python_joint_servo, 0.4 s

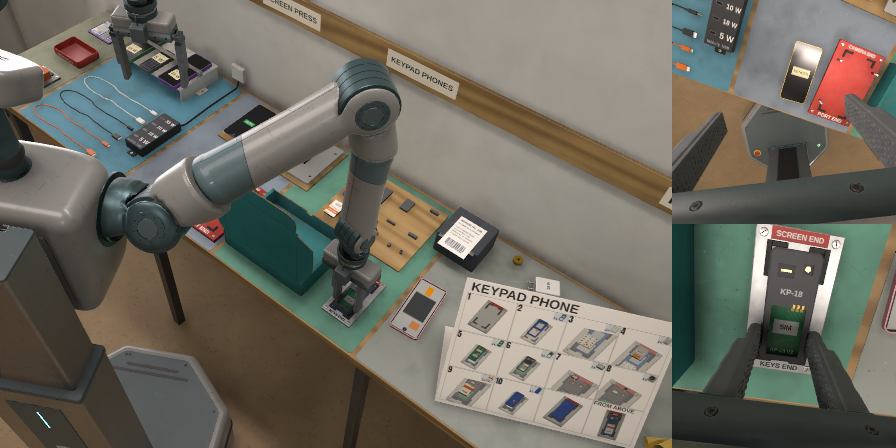R joints -28 132 -58 130 -29 -5 -12, 201 -591 28, 0 0 -100, -47 -88 0, 50. L joints 111 8 -85 93 112 -96 87, 518 -66 348, 0 0 -100, 0 -100 0, 128. Torso joints 706. Base. Camera -593 -632 1279, 63 7 -77, 16 -99 5
right.servo_j([-0.489, 2.298, -1.005, 2.277, -0.503, -0.092, -0.211])
right.gripper.move(0.050)
left.servo_j([1.941, 0.140, -1.483, 1.629, 1.946, -1.683, 1.526])
left.gripper.move(0.128)
torso.move(0.706)
base.move(0.000, 0.000, 0.000)

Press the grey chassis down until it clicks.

right.servo_j([-0.478, 2.305, -1.016, 2.285, -0.505, -0.095, -0.213])
right.gripper.move(0.063)
left.servo_j([1.941, 0.141, -1.483, 1.630, 1.946, -1.683, 1.526])
